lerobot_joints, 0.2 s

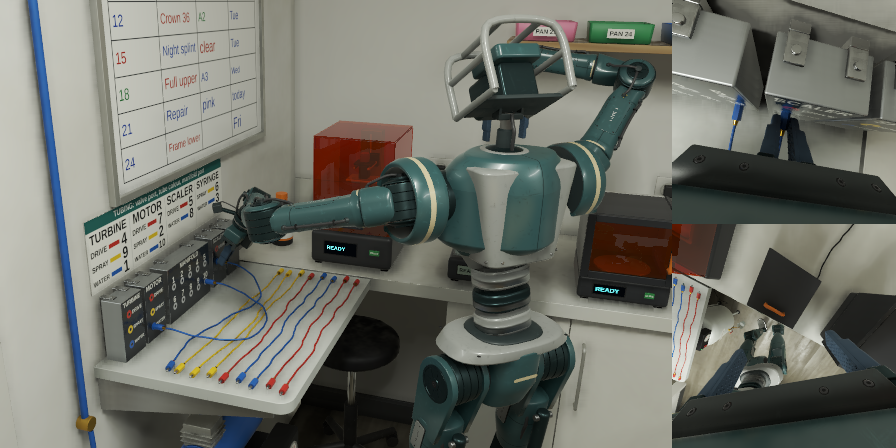R joints -12 133 44 109 139 -96 44, 334 -250 427, 0 0 -100, 0 -100 0, 110. L joints 68 53 -76 73 49 -72 73, 598 466 80, 34 37 -86, 74 -67 0, 12. Torso joints 500. Base. Camera -1064 913 773, 85 -41 -33, -42 -91 2
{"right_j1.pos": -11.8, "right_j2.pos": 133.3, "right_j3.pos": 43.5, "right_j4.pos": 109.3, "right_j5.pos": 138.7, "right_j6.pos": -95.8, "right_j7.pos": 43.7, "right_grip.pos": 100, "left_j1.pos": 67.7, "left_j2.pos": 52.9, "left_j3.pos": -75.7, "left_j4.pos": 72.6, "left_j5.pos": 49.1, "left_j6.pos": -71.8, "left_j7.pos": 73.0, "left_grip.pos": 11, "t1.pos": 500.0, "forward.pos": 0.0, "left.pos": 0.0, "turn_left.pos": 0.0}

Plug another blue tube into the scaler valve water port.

{"right_j1.pos": -11.6, "right_j2.pos": 133.2, "right_j3.pos": 43.5, "right_j4.pos": 109.4, "right_j5.pos": 138.7, "right_j6.pos": -95.9, "right_j7.pos": 43.7, "right_grip.pos": 100, "left_j1.pos": 67.6, "left_j2.pos": 53.2, "left_j3.pos": -75.7, "left_j4.pos": 73.3, "left_j5.pos": 49.0, "left_j6.pos": -72.0, "left_j7.pos": 73.4, "left_grip.pos": 24, "t1.pos": 500.0, "forward.pos": -0.1, "left.pos": -0.1, "turn_left.pos": 0.0}
